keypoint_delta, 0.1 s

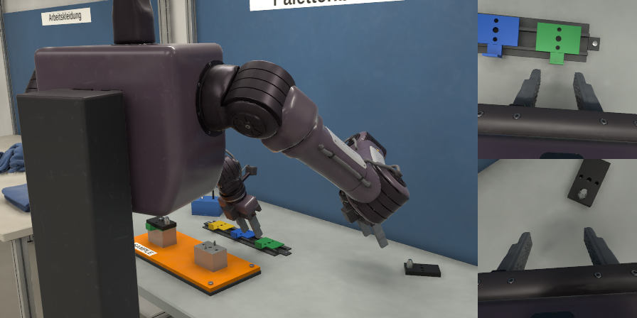R 333 518 1265, 43 90 13, 28 0 -96, 70. L 19 531 1365, 33 89 30, 68 0 -74, 44. Base. Camera 605, -1 23 97, 100 3 0

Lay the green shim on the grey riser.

R539506500528499479485499472 L500500500 B500500500
